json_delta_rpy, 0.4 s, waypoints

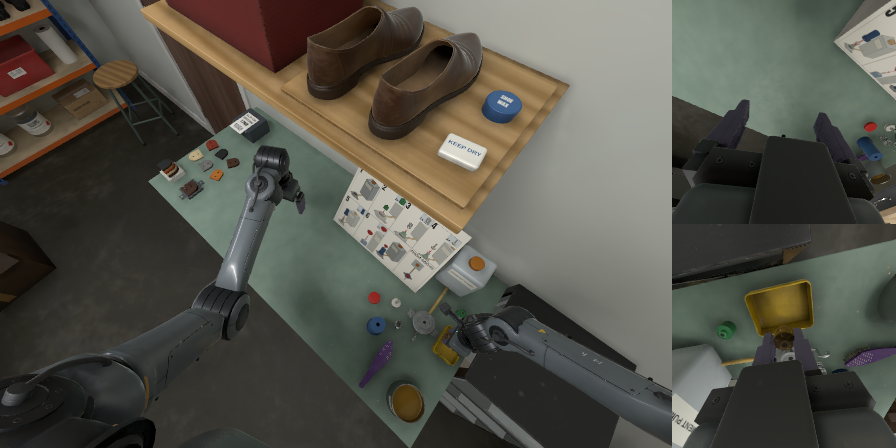R 381 -293 51, 0 0 -100, -94 34 0, 28. L 552 325 208, 0 0 -100, 0 -100 0, 94. Base. Camera 217 23 934, 40 16 -90, 37 -93 0

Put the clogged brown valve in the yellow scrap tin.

{"right": {"position": {"x": -8.1, "y": -24.7, "z": -5.5}, "rotation": {"roll": 0.1, "pitch": 0.0, "yaw": 0.0}, "grip": 0.19}, "left": {"position": {"x": 0.3, "y": 0.4, "z": 0.5}}, "base": {"forward": 0.0, "left": -0.2, "turn_left": 0.0}}
